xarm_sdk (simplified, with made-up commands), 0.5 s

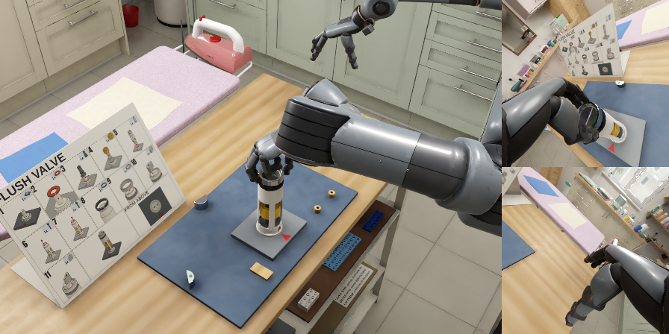R 556 -404 1094, 0 0 -100, 100 0 0, 96, tips 17 -13 122, 29 106 123, 6 107 125, -18 107 121. L 528 65 1065, 0 1 -100, -76 -65 0, 53, tips 17 -12 124, 27 -82 125, 6 -81 125, -14 -42 57. Base. Camera 143 916 1940, 34 -65 -68, -89 -45 0
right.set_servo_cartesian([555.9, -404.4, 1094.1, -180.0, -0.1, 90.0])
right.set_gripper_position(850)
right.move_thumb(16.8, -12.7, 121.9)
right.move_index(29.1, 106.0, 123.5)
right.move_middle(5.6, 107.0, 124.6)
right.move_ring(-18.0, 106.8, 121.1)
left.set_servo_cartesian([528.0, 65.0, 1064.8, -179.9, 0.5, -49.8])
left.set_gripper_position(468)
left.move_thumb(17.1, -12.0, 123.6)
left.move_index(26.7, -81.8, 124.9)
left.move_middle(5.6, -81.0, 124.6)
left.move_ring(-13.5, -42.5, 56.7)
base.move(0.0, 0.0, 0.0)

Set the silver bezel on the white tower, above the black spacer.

right.set_servo_cartesian([556.5, -404.3, 1094.0, -180.0, 0.0, 90.0])
left.set_servo_cartesian([527.7, 65.1, 1064.5, -180.2, -0.1, -108.6])
left.set_gripper_position(340)
left.move_thumb(18.0, -23.4, 122.6)
left.move_index(26.8, -76.5, 124.7)
left.move_middle(5.6, -76.0, 123.8)
left.move_ring(-13.4, -42.3, 57.4)
